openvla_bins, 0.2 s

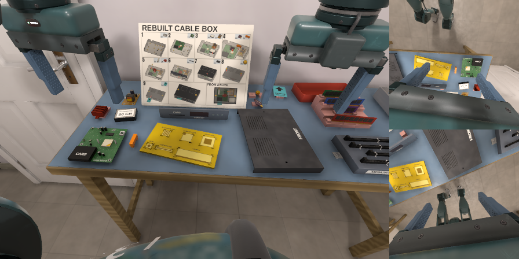R 186 -51 309, 0 72 69, 97 16 -17, 110. L -186 -66 303, 0 72 69, -97 -16 17, 110. Base. Camera 436, 0 -72 -69

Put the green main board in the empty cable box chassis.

128 128 128 128 128 128 255 124 126 129 130 123 123 255 128 128 128
